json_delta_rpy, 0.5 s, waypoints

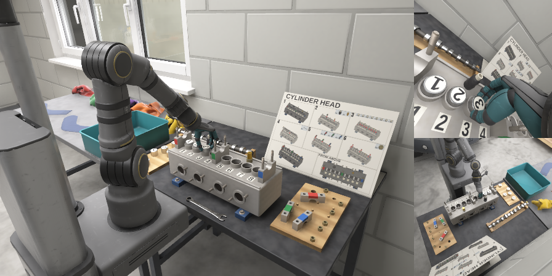R 410 37 934, 0 0 -100, 94 -34 0, 25, tips 13 19 105, 20 57 105, 6 56 105. Base. Camera -276 -609 1433, 66 61 -44, 66 -75 -5

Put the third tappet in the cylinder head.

{"arm": {"position": {"x": 0.2, "y": -0.2, "z": 3.9}, "rotation": {"roll": -0.1, "pitch": -0.1, "yaw": 0.1}, "grip": 0.35, "thumb": {"thumb_x": -0.1, "thumb_y": -1.3, "thumb_z": 0.0}, "index": {"index_x": 0.2, "index_y": 2.2, "index_z": -0.1}, "middle": {"middle_x": -0.2, "middle_y": 1.0, "middle_z": 0.0}}}
